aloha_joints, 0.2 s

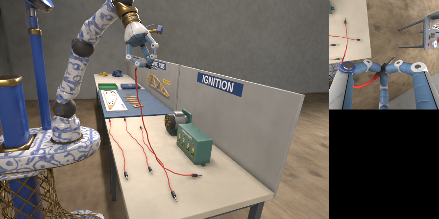R joints 23 18 -47 52 15 82 57, 373 -434 565, 27 -47 -84, -53 -80 28, 13, tips 0 -16 132, 11 6 131, -14 8 132. Torso joints 584. Base. Camera 184 -1078 625, 35 89 -30, 93 -35 7
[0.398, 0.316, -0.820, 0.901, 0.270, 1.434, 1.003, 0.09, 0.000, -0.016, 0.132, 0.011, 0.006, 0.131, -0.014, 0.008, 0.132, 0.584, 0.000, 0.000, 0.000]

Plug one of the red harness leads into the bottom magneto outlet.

[0.402, 0.321, -0.819, 0.896, 0.273, 1.437, 1.003, 0.00, 0.000, -0.009, 0.127, 0.010, 0.005, 0.131, -0.007, 0.000, 0.127, 0.584, -0.010, 0.011, 0.000]
